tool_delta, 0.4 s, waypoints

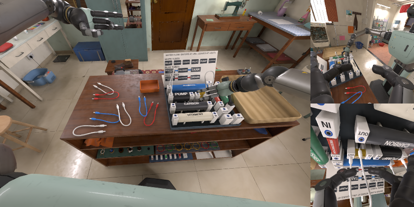R 349 508 509, -28 79 54, -92 -7 -38, 24, tips 0 -21 129, 23 102 129, 0 20 131, -23 103 129. L -180 160 488, 90 17 -41, -41 -1 -91, 43, tips 0 31 129, 23 -102 129, 0 -29 131, -23 -102 129. Base. Head 6 50. Camera 1472, 0 77 63, 100 0 0

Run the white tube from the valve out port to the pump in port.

R490524512528497536500t500499501i500500500m500500501r500500500 L499500499500500500501t500501500i500501501m500499500r500500500 B500500500
